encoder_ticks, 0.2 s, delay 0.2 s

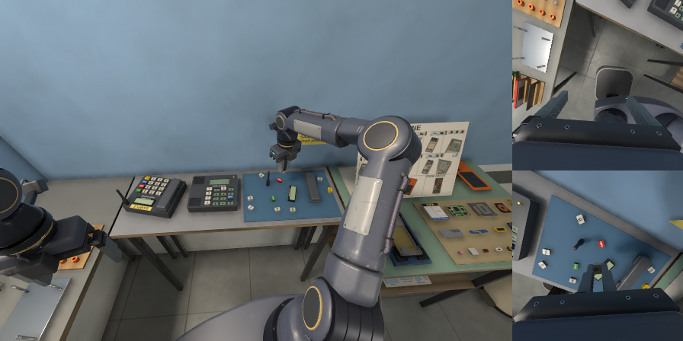R joints 29 41 32 75 -44 72 -2, 549 -333 119, 0 -1 -100, 24 -97 1, 14. L joints -31 -10 -13 112 -21 85 21, 299 231 290, 0 0 -100, 0 -100 0, 110. Torso joints 538. Base. Camera 47 -29 703, 65 -25 -72, -35 -94 0
2378,2520,2412,2907,1553,2865,2023,14,1697,1932,1899,3323,1804,3014,2291,110,538,0,0,2048

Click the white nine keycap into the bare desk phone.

2201,2505,2322,2942,1620,2848,2685,0,1697,1932,1899,3321,1804,3015,2290,110,538,0,0,2048
